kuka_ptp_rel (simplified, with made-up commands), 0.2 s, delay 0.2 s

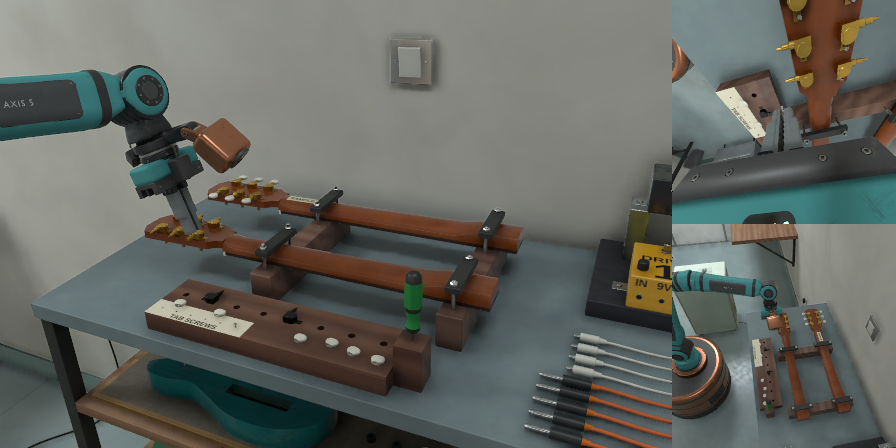R joints 15 5 93 -19 79 83, 682 -240 130, -1 -32 -95, 100 -9 2, 3. Base. Camera -72 -845 555, 83 37 -42, 39 -92 -4

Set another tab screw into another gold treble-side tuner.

PTP_REL {A1 -1.11, A2 0.59, A3 0.22, A4 -0.50, A5 -0.70, A6 0.90}
GRIP(0.4)
